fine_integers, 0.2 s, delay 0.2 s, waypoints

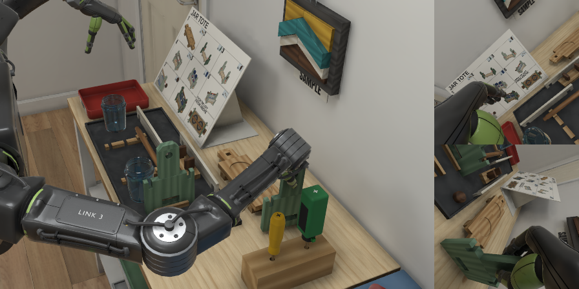R 649 -153 154, 51 6 -86, -13 99 -1, 9, tips 16 32 124, 20 57 126, 4 56 125, -13 54 121, -27 53 109. L 350 367 290, 0 0 -100, -100 0 0, 96, tips 15 12 123, 21 -106 124, 4 -106 125, -13 -107 122, -28 -104 102. Base. Camera 167 -993 916, 28 77 -57, 94 -33 2
64941,-15297,15360,-1703,26003,334,946,1615,3208,12380,2009,5734,12551,379,5575,12479,-1254,5364,12150,-2727,5258,10879,34953,36715,29010,22197,-22196,-6,9600,1503,1196,12310,2111,-10563,12425,399,-10617,12531,-1256,-10692,12153,-2814,-10436,10223,0,0,0

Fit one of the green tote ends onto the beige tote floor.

64926,-15295,15416,-1684,25982,339,0,1464,5109,11682,1983,4531,12081,445,5122,12309,-1218,5147,12059,-2727,5241,10873,35748,36164,27661,21531,-22613,512,9600,1501,1195,12310,2112,-10563,12425,400,-10617,12531,-1257,-10692,12153,-2815,-10435,10223,-21,-52,-2
